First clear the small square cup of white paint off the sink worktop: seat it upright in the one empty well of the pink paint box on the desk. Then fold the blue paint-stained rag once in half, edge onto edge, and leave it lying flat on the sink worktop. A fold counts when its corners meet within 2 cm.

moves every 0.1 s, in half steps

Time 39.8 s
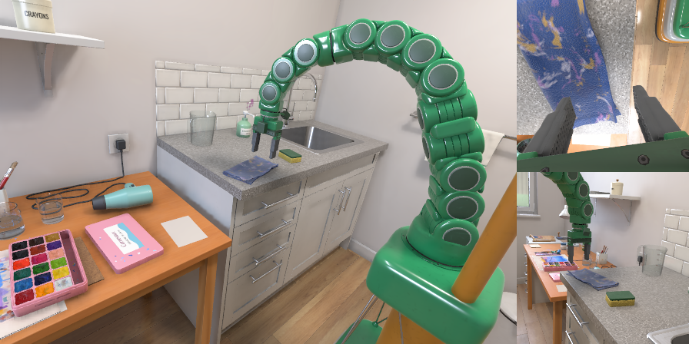C523 R519584489500600500580500440069e574481468

R579456576
R581456577501500498510
R575460571
R566464563501500498504
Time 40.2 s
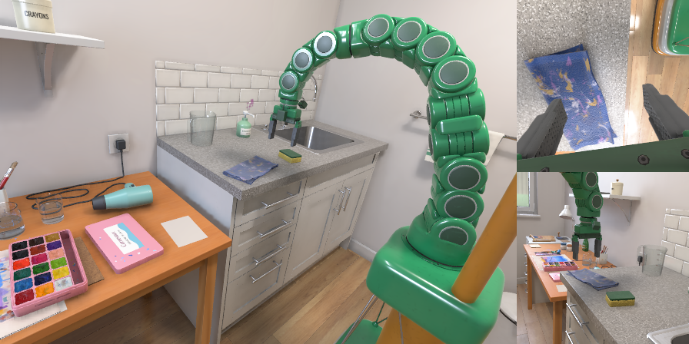C523 R536575505500600500580500441090e590476477

R552472546
R535482532
R516490517
hold
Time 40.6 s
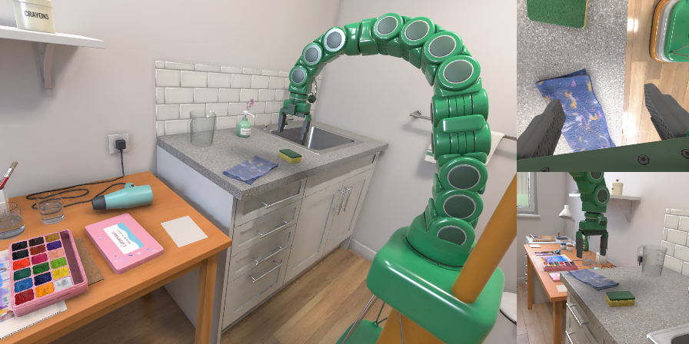C523 R543571513500600500580500441094e597474481

hold
hold
R487508486500500500493
R470518472500498500479
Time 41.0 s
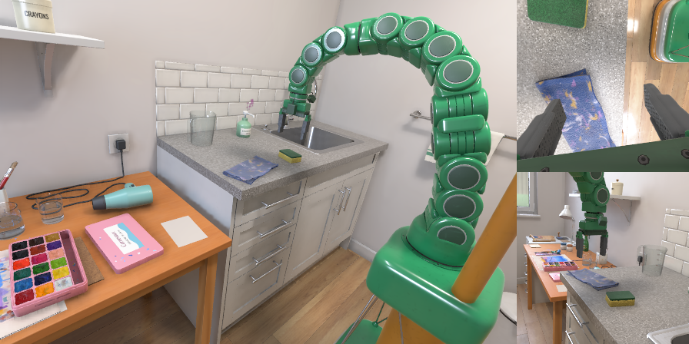C523 R542571512501600500580499441087e595474480

R453528457500496500500
R440536443500494500484
R432540435499494502500
R427544432499494502482
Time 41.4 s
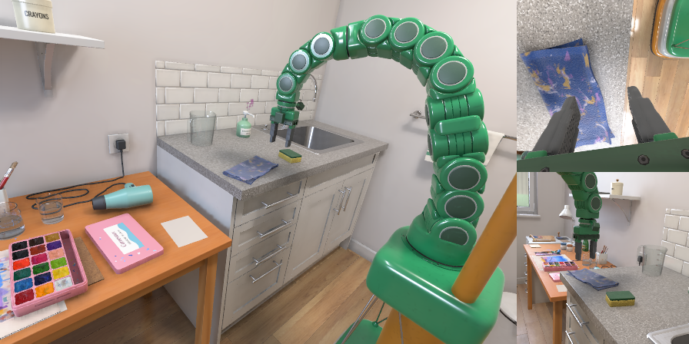C523 R530579500501600500583499444057e584477474

R425544429500492500500
R423546429500492500481
R423544429499494502500
R427544430499494502485
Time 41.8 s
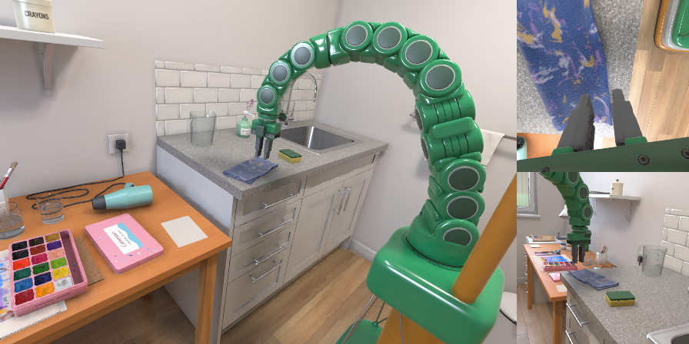C523 R514589484501600500586499448024e568484465

R431546433499494502500
R441546441499494502500
R464544462
R489544481499498502500
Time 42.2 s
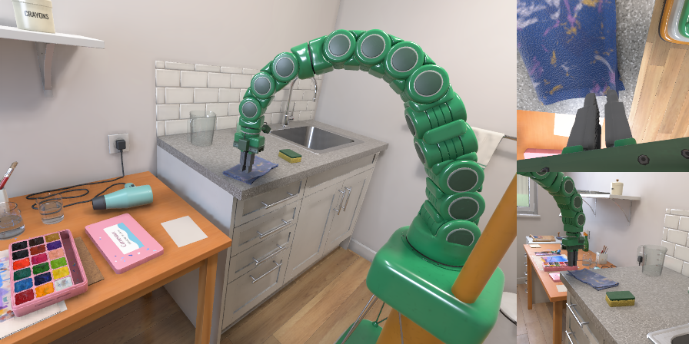C523 R502598472501600500587499451012e556491457

R503538490
R510530492498500499503
R510522494
R507514496499500502495
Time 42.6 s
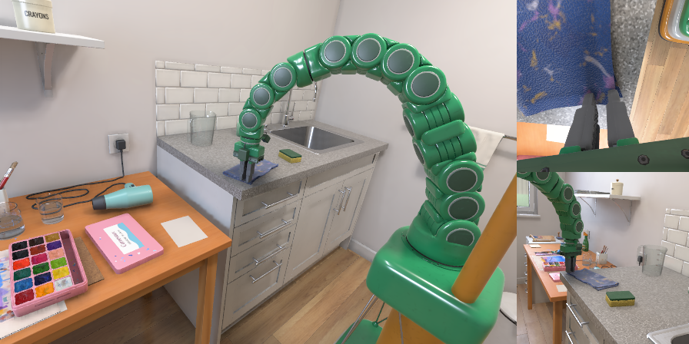C523 R504606470501600499588499452015e554494458

R504508499
hold
hold
hold
R502502501501500498500
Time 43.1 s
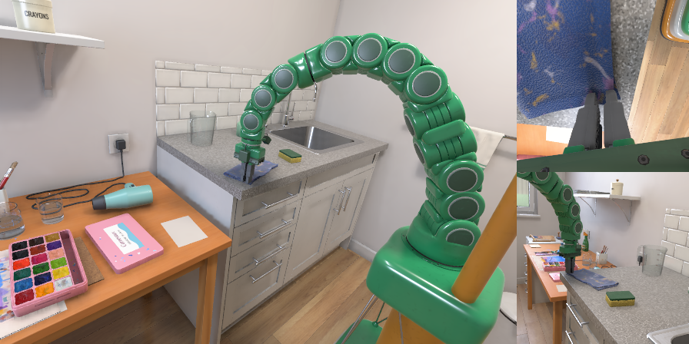C523 R504606470500600500588500452010e555494458

hold
R502504501
hold
R502500501
R504480501
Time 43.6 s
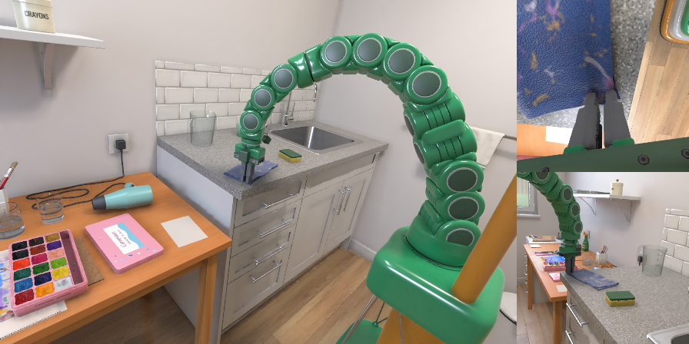C523 R504606470500600500588500452010e555494457

R505458503500500500515
R517434513
R535416524500500500530
R550414531
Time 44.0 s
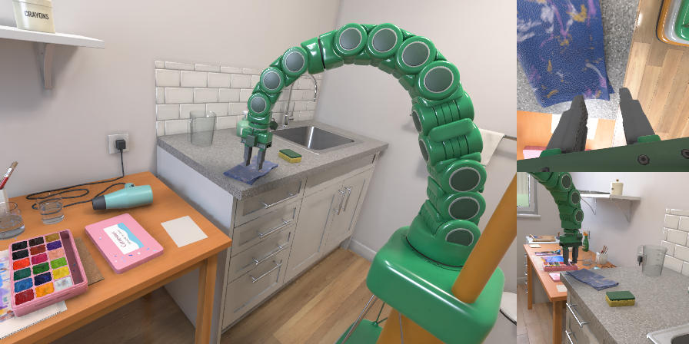C523 R510590473500600500588500452045e563486458

R557422535501500498524
R555432535
R554438532498500499511
R541452525
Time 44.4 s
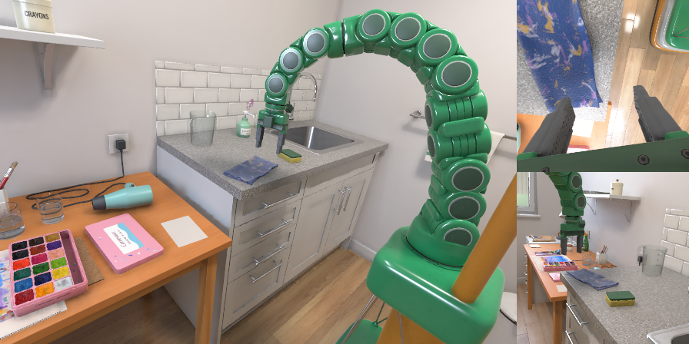C523 R521576481500600499588500452070e577476462

R527468517
R514484508
hold
R500498500
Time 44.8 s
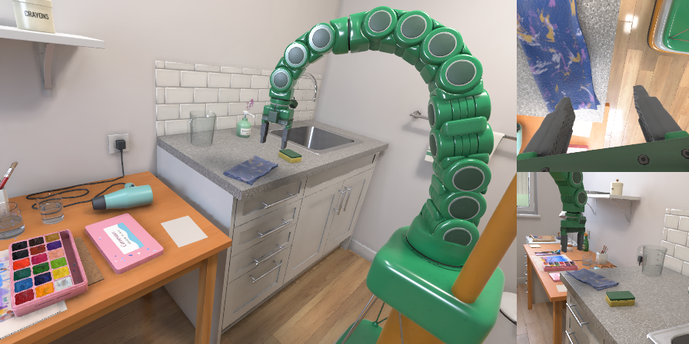C523 R524573482500600499588500452070e581474463

hold
hold
hold
hold
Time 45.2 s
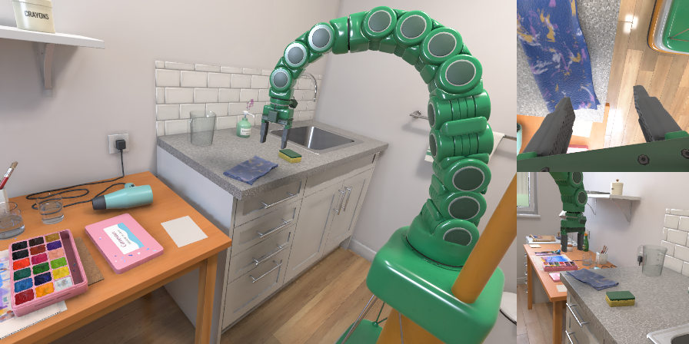C523 R524573482500600499588499452070e581474463

hold
hold
hold
hold
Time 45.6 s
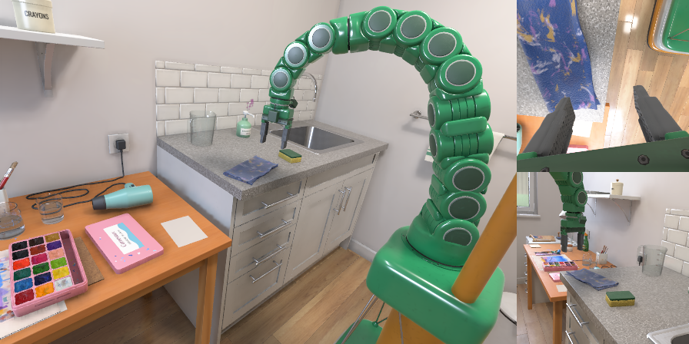C523 R524573482500600499588499452070e581474463

done
